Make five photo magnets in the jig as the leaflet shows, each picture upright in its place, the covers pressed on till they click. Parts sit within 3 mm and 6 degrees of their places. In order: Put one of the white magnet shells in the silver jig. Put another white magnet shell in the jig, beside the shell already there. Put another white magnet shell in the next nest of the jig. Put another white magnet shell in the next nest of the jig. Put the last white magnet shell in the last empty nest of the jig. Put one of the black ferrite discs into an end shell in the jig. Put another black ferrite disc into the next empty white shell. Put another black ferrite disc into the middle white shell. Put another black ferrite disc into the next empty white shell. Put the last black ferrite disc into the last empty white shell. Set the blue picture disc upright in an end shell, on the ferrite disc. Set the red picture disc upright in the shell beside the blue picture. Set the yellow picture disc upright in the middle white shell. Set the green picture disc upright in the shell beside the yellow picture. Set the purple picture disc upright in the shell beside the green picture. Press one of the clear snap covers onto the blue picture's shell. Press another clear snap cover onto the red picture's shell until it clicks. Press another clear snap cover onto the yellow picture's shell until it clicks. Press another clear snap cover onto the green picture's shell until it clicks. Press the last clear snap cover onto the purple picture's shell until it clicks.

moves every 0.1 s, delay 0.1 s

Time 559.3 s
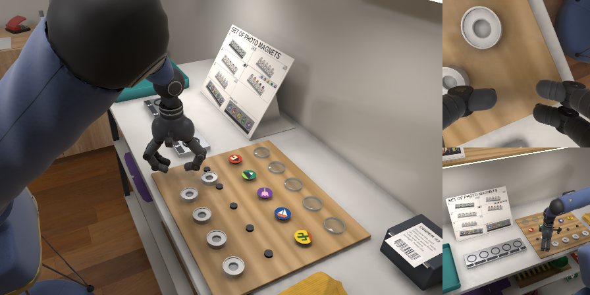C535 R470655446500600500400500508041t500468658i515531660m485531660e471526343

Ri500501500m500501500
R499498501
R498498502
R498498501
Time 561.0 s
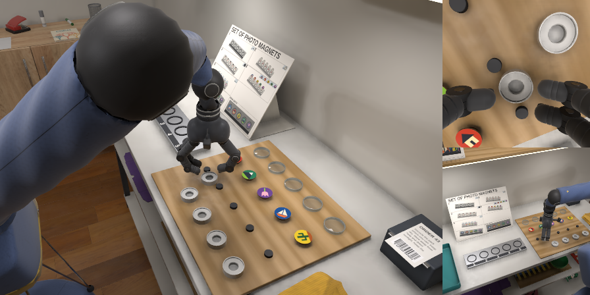C535 R493655444499600500400499508044t500466659i515532660m485532660e477533339

R499499500
hold
R499500501
R498507501
R498514501
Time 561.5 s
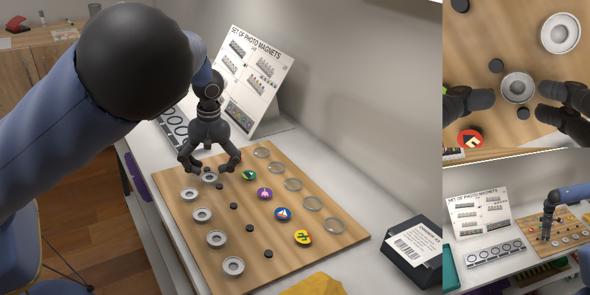C535 R494656444500600500400500508044t500466659i515532660m485532660e478533340

R499513500
R499508500
hold
hold
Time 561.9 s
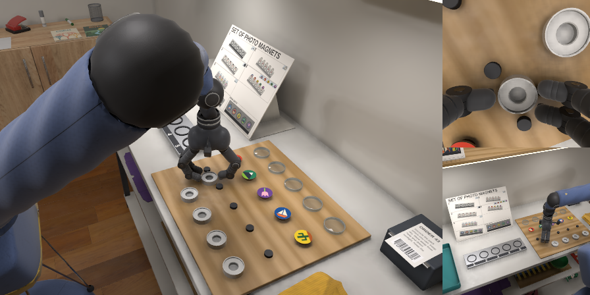C535 R493661444500600500400500508044t500466659i515532660m485532660e480536341

Rt500506500i500496500m500496500
Ri500495500m500495500
Rt500506500i500495500m500495500
Rt500499500i500499500m500499500
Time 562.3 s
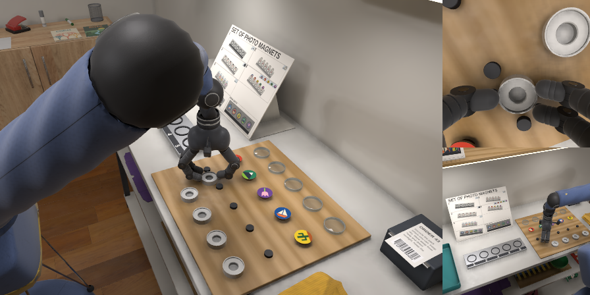C535 R493661444500600500400500508037t500470659i515529660m485529660e480536340

Rt500501499i500499499m500499499
Rt500503498i500498498m500498498
Ri500497499m500497499
hold
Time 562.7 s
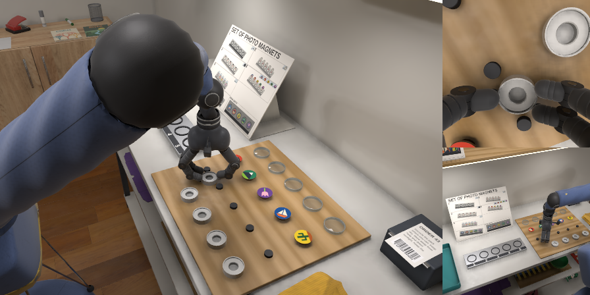C535 R493661444500600500400500508037t500470658i515529660m485529660e480536340

hold
R499490501
R498481503e493492498
R493475514e491487508
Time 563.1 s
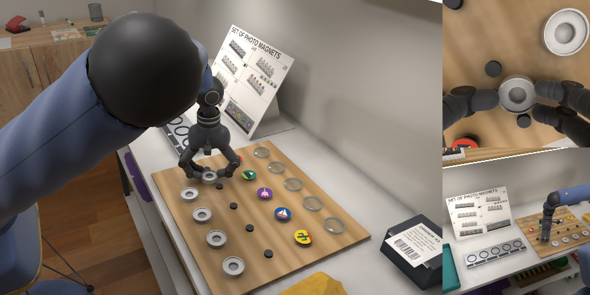C535 R494658444500600500400500508036t500470658i515529660m485529660e480536340

R486475527500499500500e493487521
R481482540e497489534
R478489547e499493542
R477495550500499500500e500497546
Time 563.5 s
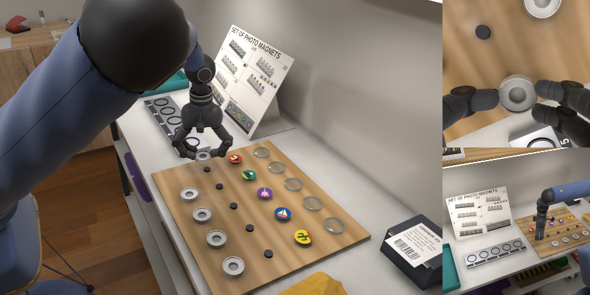C535 R488650457500600500400500507036t500470658i515529660m485529660e476530349

R477497550e500499546
R477498550e499500546
R477499549e498501546
R476499549501499500500e496503546
